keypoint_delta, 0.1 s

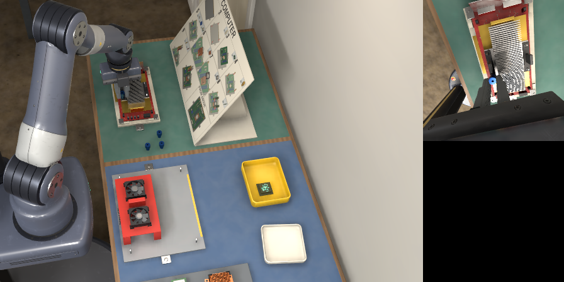R -186 1392 1201, 0 100 0, 96 0 28, 14. Base. Camera 2269, 5 80 60, 100 -6 0

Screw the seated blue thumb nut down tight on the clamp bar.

R497499500504499517497499484
